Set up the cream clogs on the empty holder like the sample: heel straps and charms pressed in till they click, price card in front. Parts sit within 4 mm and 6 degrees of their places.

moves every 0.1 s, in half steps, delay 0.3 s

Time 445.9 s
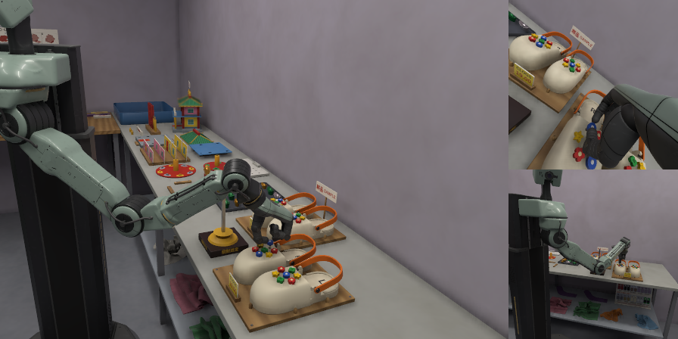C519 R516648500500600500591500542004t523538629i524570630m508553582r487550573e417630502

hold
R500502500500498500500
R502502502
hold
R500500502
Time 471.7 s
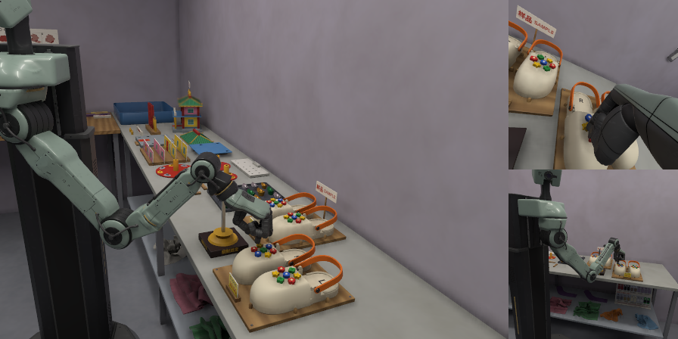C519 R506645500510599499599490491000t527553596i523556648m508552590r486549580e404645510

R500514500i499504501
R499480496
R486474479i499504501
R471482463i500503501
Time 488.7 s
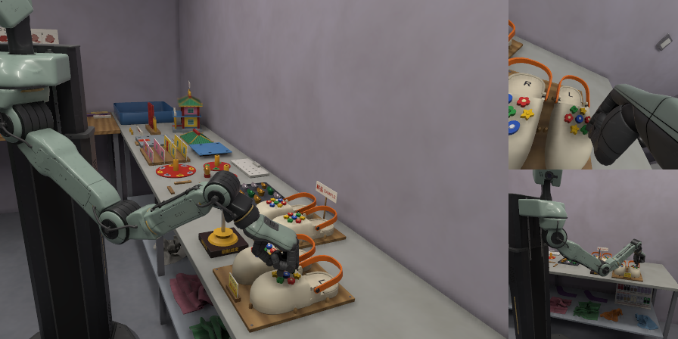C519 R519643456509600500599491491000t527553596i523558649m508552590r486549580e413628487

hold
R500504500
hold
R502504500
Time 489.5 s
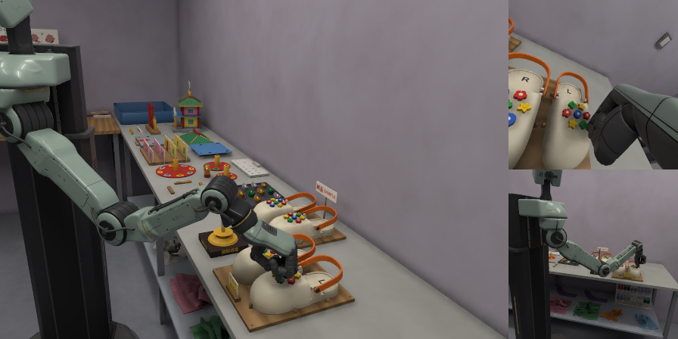C519 R519645456510600499599490491000t527553596i523557649m508552590r486549580e413628487

hold
R502504500
Ri500501500
hold
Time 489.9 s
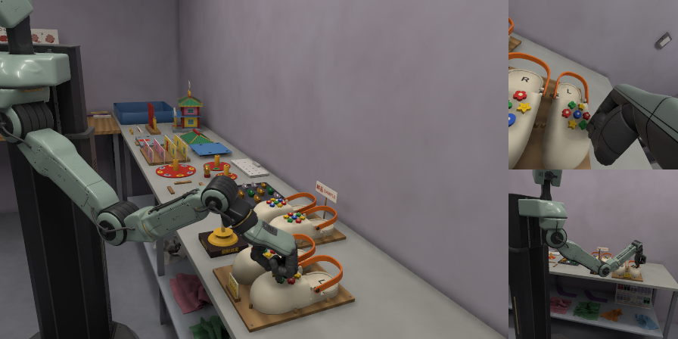C519 R519645456510600499599490491000t527553596i523557649m508552590r486549580e413628487

Ri500502501
R500504500i499503501
Ri499504501
Ri499503501
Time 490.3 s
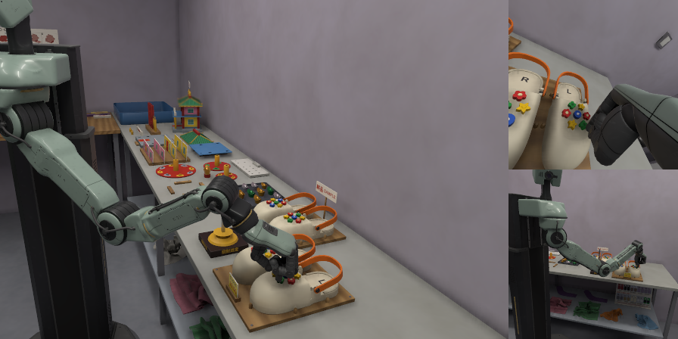C519 R519645456509600499599491491000t527552597i523556648m508552590r486549580e413628487

hold
hold
R500494500
R504486501
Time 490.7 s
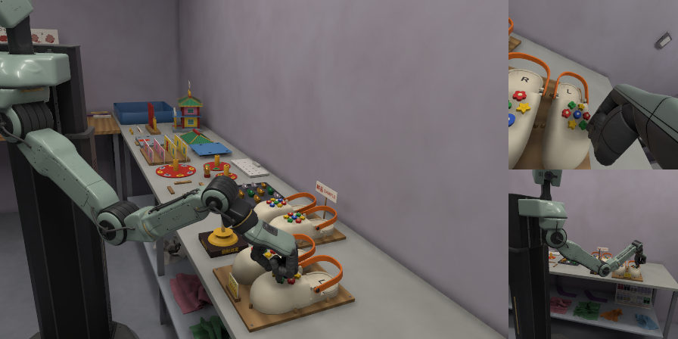C519 R519645456510600499599490491000t527552597i523557649m508552590r486549580e413628487

R527486508i500500499
R544494513500500502500i500499500
R533510509i500499500
R512526502i501497499
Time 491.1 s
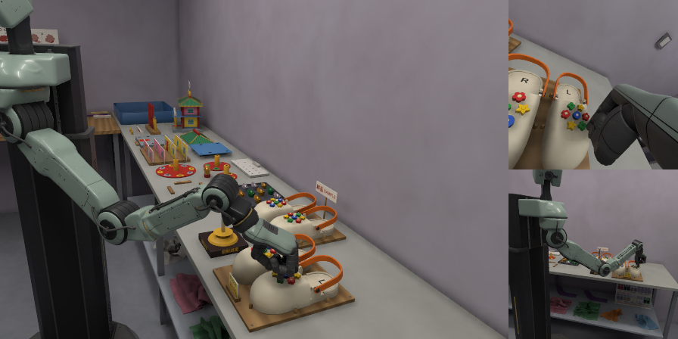C519 R520643456509600500599491491000t527553596i523559650m508552590r486549580e415625487

R500534500i500499500
R496542501
R498548502i499502501
R498550500i500501500
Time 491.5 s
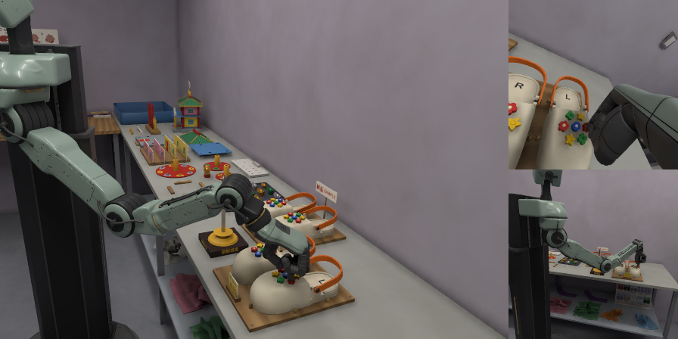C519 R526645458509600499599491491000t527553597i523557649m508552590r486549580e417623488

R498518500
R496486501i500501500
R498480502i499503501
Ri500499500
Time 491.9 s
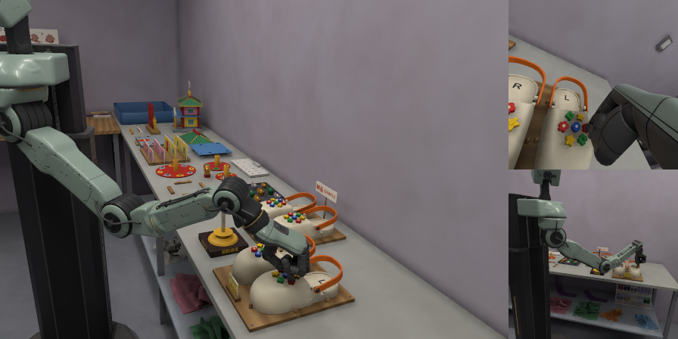C519 R526645458511599499599489491000t527553596i523557649m508552590r486549580e417623488

Ri500499500
hold
hold
R500500498
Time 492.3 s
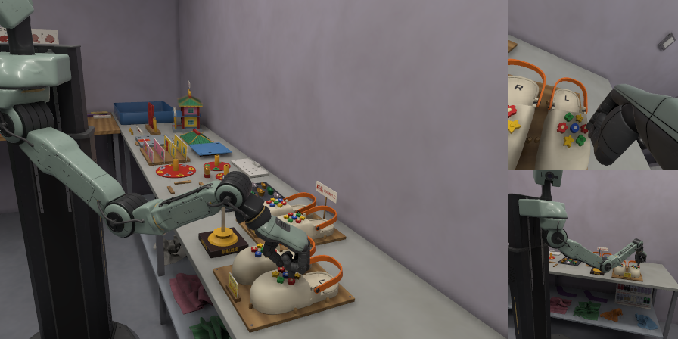C519 R526643458509600499599491491000t527553596i523559649m508552590r486549580e418622488

hold
R498498498
hold
hold
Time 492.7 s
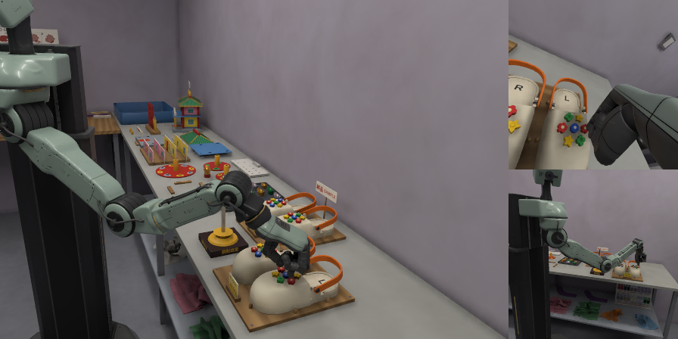C519 R526643458508600499599492491000t527553596i523558649m508552590r486549580e418622488

hold
R500500500
R485500501
R460498504
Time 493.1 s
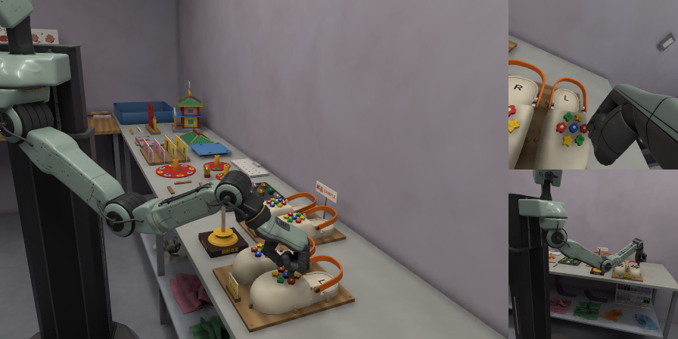C519 R526643458508600499599492491000t527553596i523558649m508552590r486549580e418622488

R456504505
R477518503500500500500
R496532501
R502538500
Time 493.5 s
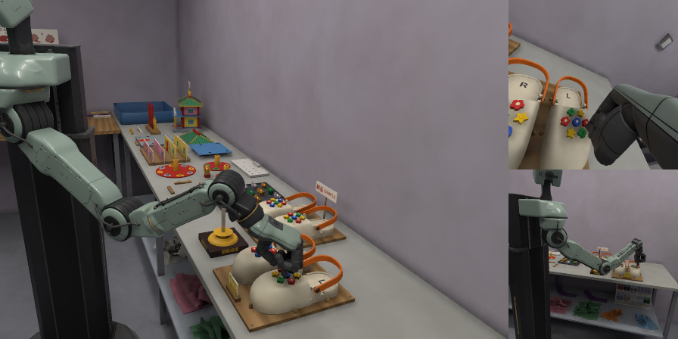C519 R520643458509600499599491491000t527553596i523558649m508552590r486549580e414627488

R498542502
R498550502
R498532502
R498496502i500503501
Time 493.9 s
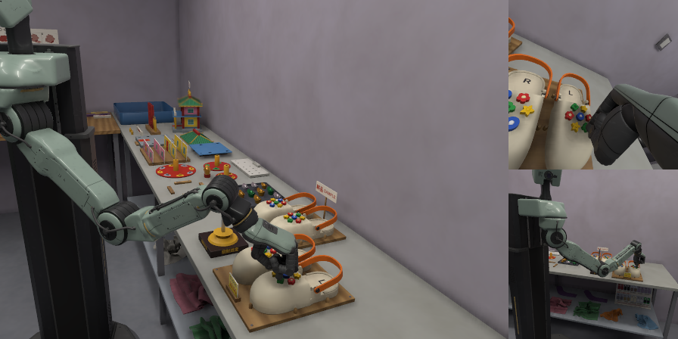C519 R519645458511599499599489491000t527553596i523556649m508552590r486549580e413629489

R495478513
R484478536
R479496541i499500500
R490518520
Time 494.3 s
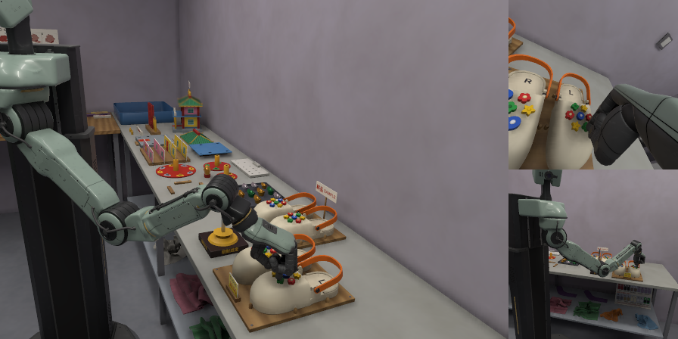C519 R519644459509600499599491491000t527553596i523558649m508552590r486549580e413629489

R499532504
R502538498500500500500
R498542500i500501500
R498552500i500503501
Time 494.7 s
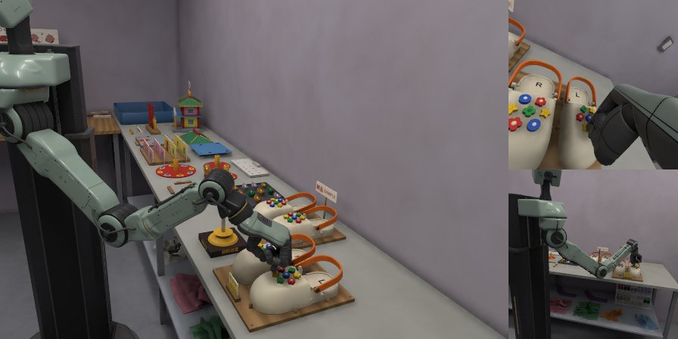C519 R516645465510600499599490491000t527553596i523556649m508552590r486549580e411633492

R500534498
R496496499i500501500
R513478499i500501500
R540478496i499501500
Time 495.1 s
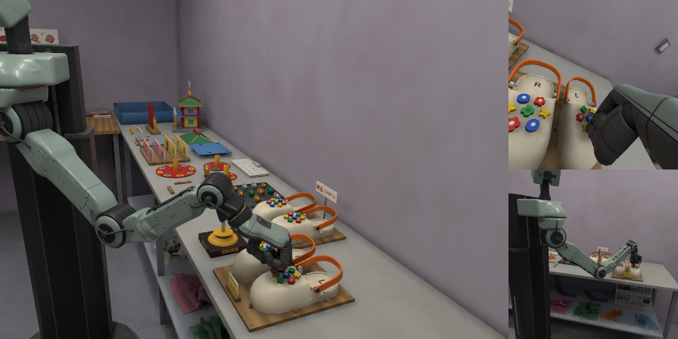C519 R517645465512599499599488491000t527553596i524556648m508552590r486549580e411634492

R542494497
R521516498i500501501
R507530497
R500536498i500498500
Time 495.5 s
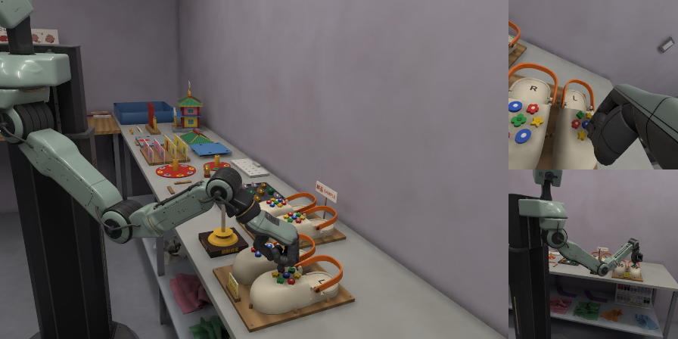C519 R522643464509600499599491491000t527553596i523558649m508552590r486549580e416627491

R496540499
R496550499i499502501
R498532500
R498496500i499503501
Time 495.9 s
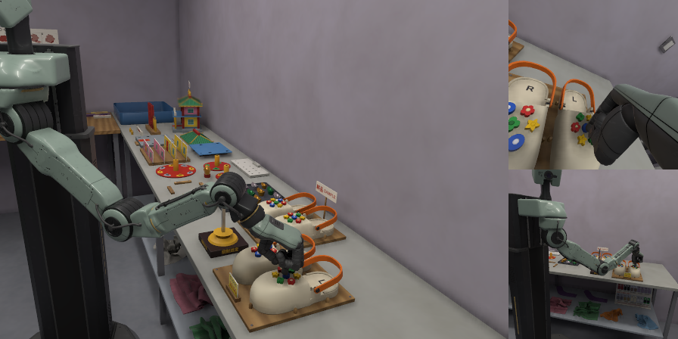C519 R523645464511599499599489491000t527552597i523556648m508552590r486549580e415628492

R513478497
R540476496
R539492498
R520518500i500499500
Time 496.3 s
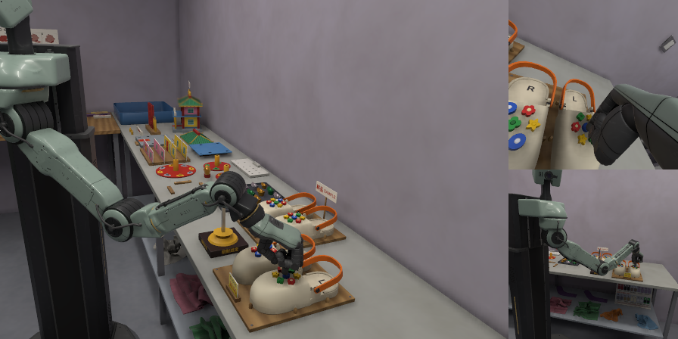C519 R525644464509600499599491491000t527553596i523558649m508552590r486549580e417626491

R506532499
R500536500
R496542499i500501500
R496550499i500501500
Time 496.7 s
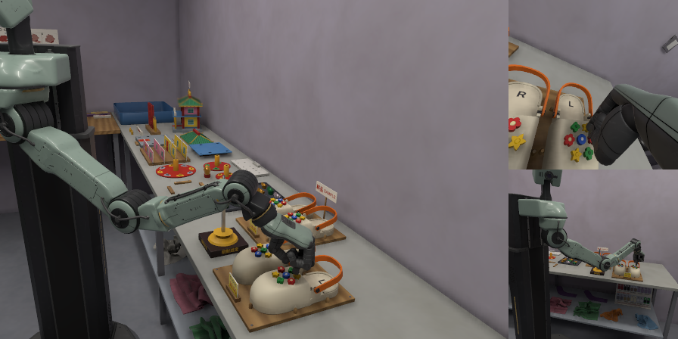C519 R531645463509600499599490491000t527553596i523556649m508552590r486549580e420621491

R496532499i500499500
R496496499i500500501
R491478512
R482476535i500501500
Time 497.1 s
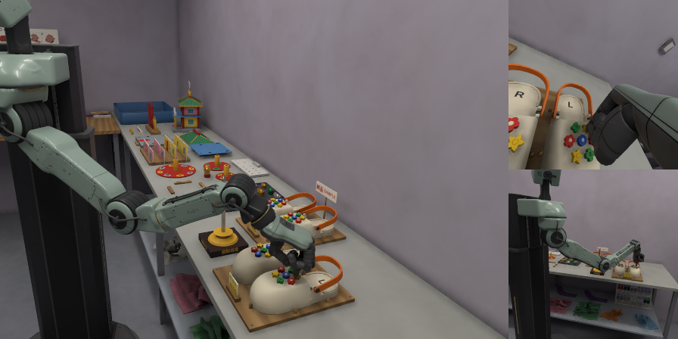C519 R530645463512599499599488491000t527553596i523557649m508552590r486549580e419622491

R479494541i500501500
R490518520
R500534502i500502501
R502538498
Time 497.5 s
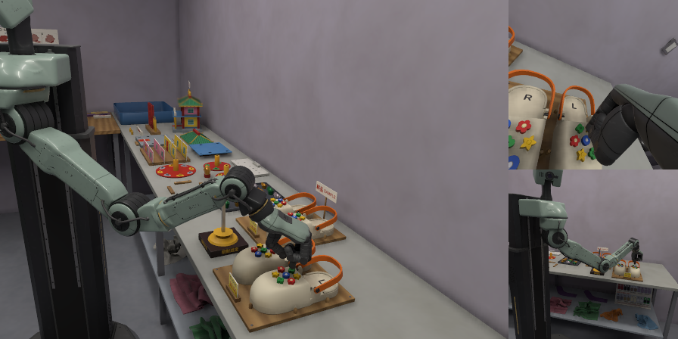C519 R527643469510600499599490491000t527552597i523556649m508552590r486549580e418625494

R498540500i499502501
R498548500i499503501
R500532498i499504501
R498496498
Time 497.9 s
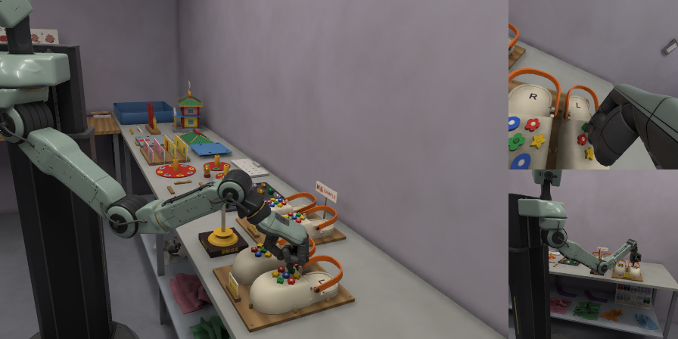C519 R527645470511599499599489491000t527552597i524555648m508552590r486549580e417627494

R484478501
R460476504
R454494505i500498500
R477518501i500497499
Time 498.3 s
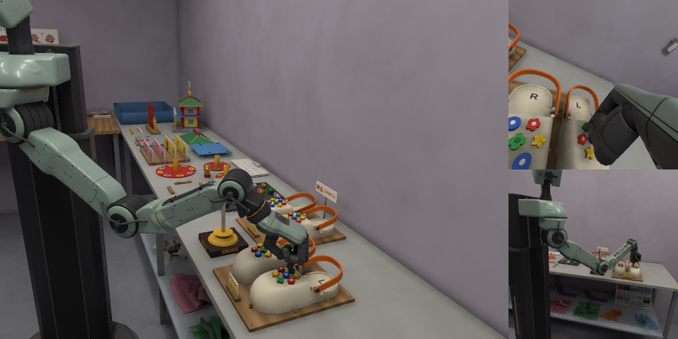C519 R526644470509600499599491491000t527553596i523559649m508552590r486549580e417627494

R498534498i500498500
R502540498
R498542500i500501500
R496550499i499504501
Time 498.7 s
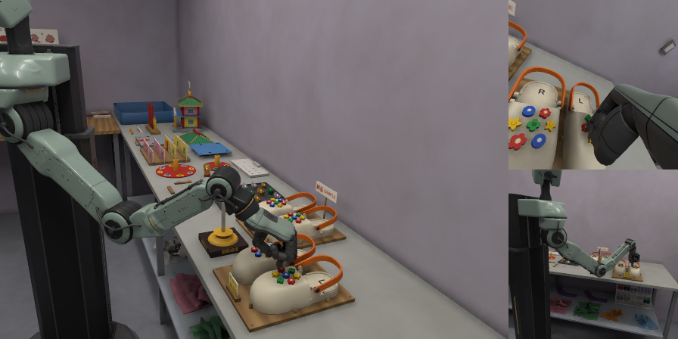C519 R521645470510599499599490491000t527553596i524555648m508552590r486549580e413632495

R500532498
R500494498
R500476498i499504501
R502476500
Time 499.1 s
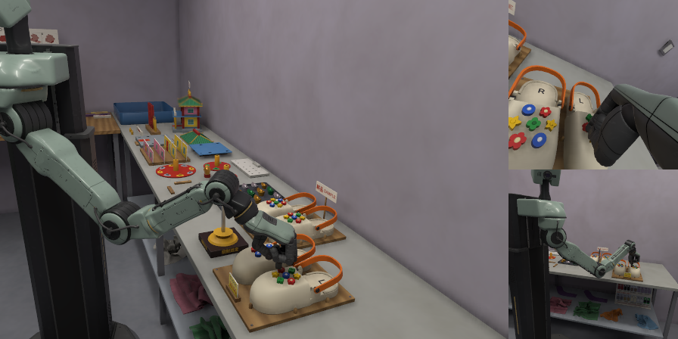C519 R520646470511599499599489491000t527551597i524555648m508552590r486549580e413633495

R498486502
Ri500502501
hold
R493488494
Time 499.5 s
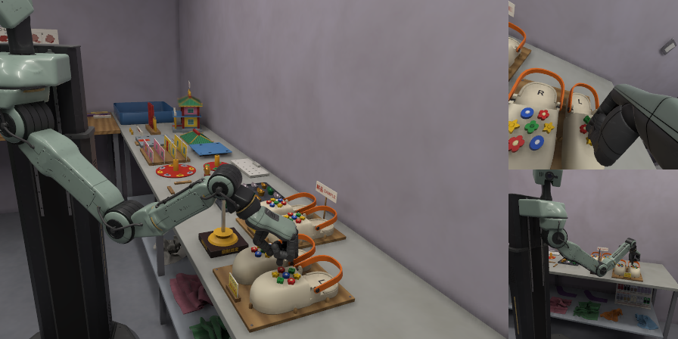C519 R520642470509600499599491491000t527552597i523556648m508552590r486549580e415630494

R477462485
R457454472
R435470458
R429488450
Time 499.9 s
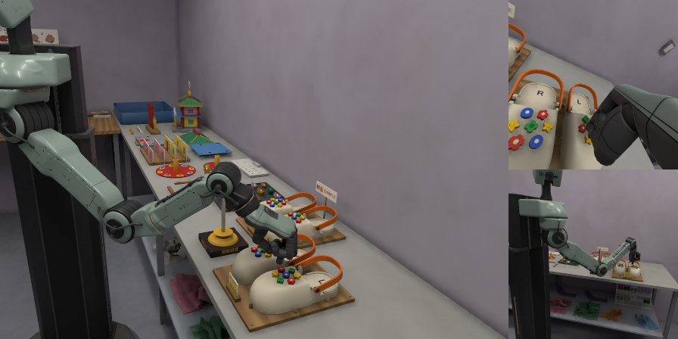C519 R518638468509600499599491491000t527553596i523558649m508552590r486549580e414630493

R434494453
R446496464
R460498475
R477498485
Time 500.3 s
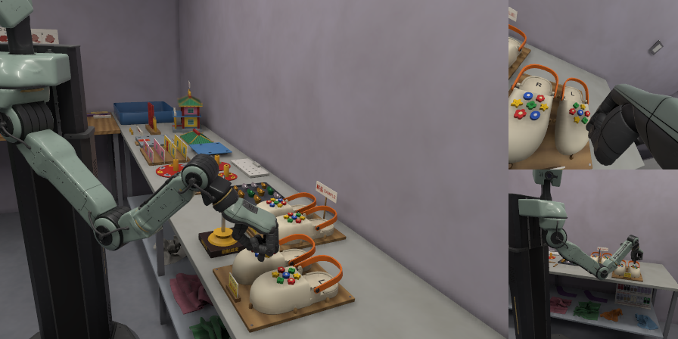C519 R504634459510599499599490491000t527553596i523558649m508552590r486549580e408634487

R491500494
hold
R500500500
hold
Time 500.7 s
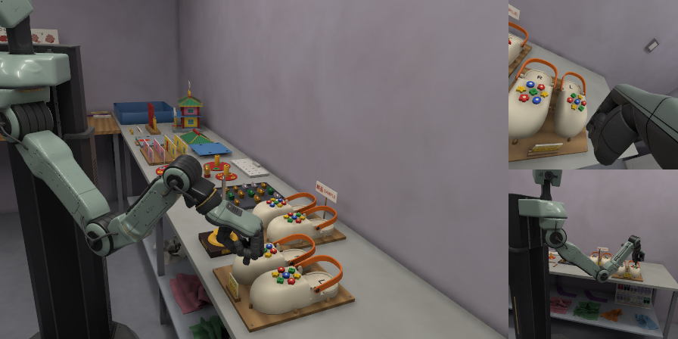C519 R498633455509600499599490491000t527553596i523558649m508552590r486549580e406636485

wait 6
R500500502
hold
hold
hold
Rt500501503i499503501m500500501
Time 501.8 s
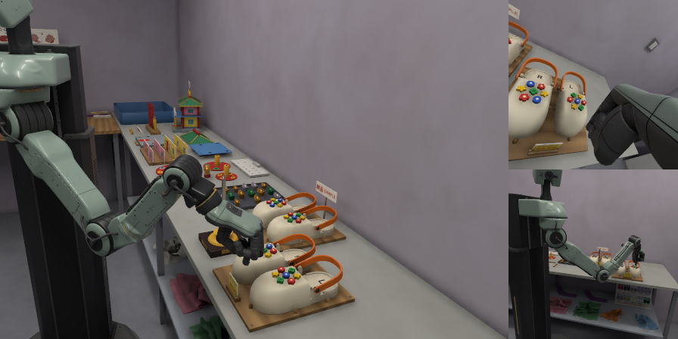C519 R498633455509600499599491491000t527553596i523558649m508552590r486549580e406635485

Rt499499520i498520504m499501513r500499506
Rt496479545i499542505m498511537r499501529
Rt493445548i502554501m498545554r497533559
Rt494441529i504549496m498569543r498565557
Rt496456506i505530495m499560521r499565533
Rt499480497m500529502r500541506
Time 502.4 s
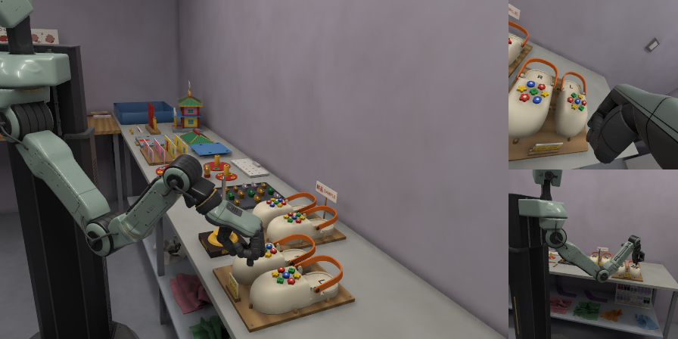C519 R498633455509600499599491491008t525544631i522586654m507557617r486547600e406635485

Rm500510499r500522498
hold
hold
hold
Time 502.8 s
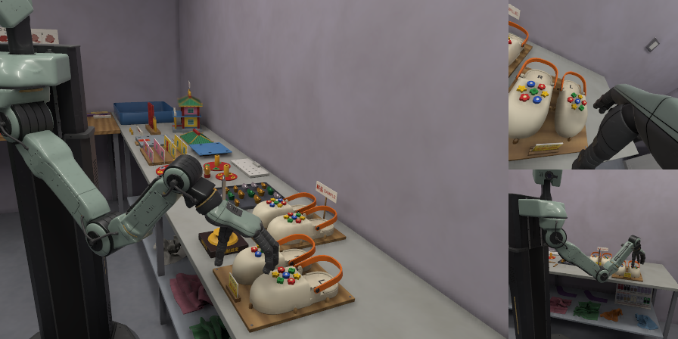C519 R498633455509600499599491491115t520489648i527623650m505623650r484617647e406635485

hold
hold
hold
hold
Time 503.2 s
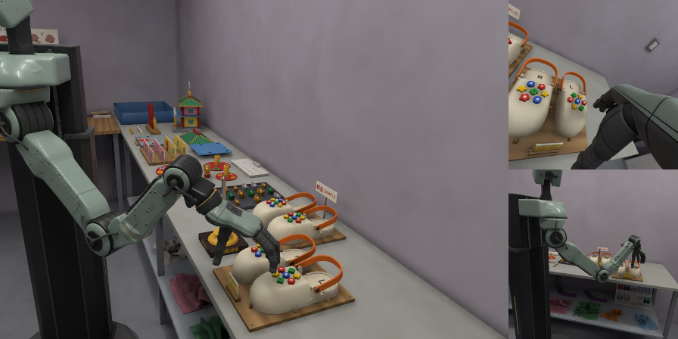C519 R498633455509600499599491491115t520487647i527623650m505625650r484626645e406635485

hold
hold
hold
hold
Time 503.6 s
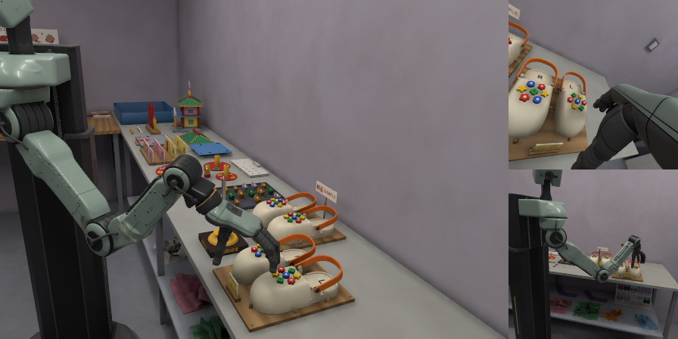C519 R498633455509600499599491491115t520487647i527623650m505625650r484626645e406635485

hold
hold
hold
hold
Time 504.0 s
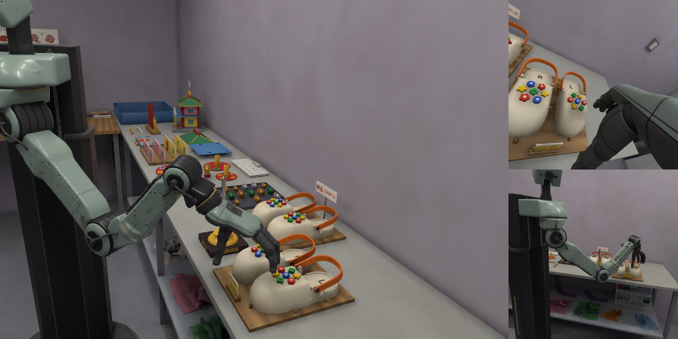C519 R498633455509600499599491491115t520487647i527623650m505625650r484626645e406635485

done
